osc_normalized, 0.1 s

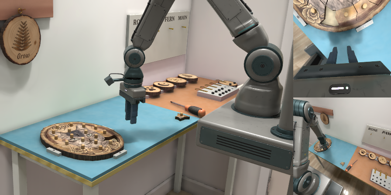R 445 170 850, 0 0 -100, 89 -46 0, 28. Base. Camera -277 1208 1331, 51 -80 -30, -83 -55 6

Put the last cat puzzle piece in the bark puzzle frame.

[-0.022, -0.140, 0.002, 0.000, 0.000, 0.000, 0.48, 0.000, 0.000, 0.000]
